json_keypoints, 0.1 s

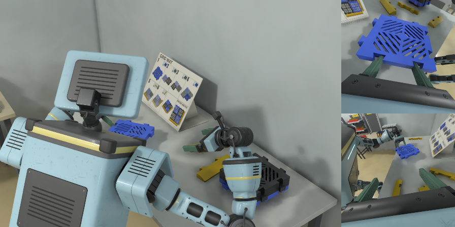R 364 -293 1089, 21 87 -45, 98 -21 6, 110. L 559 256 870, 6 -80 -59, -100 -7 0, 78. Base. Camera -827 -803 1978, 76 39 -51, 44 -90 -3
{"right": {"points": [338.1, -397.5, 1142.9, 300.2, -279.6, 1085.4, 427.1, -306.7, 1093.2]}, "left": {"points": [552.0, 352.5, 941.0, 510.3, 252.5, 869.9, 608.0, 259.5, 870.2]}, "base": [0.0, 0.0, 0.000]}

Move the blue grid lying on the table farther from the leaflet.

{"right": {"points": [338.0, -397.6, 1142.9, 300.1, -279.8, 1085.3, 427.0, -306.9, 1093.2]}, "left": {"points": [550.9, 354.5, 940.2, 518.6, 254.4, 869.9, 598.3, 260.5, 870.1]}, "base": [0.0, 0.2, 0.000]}
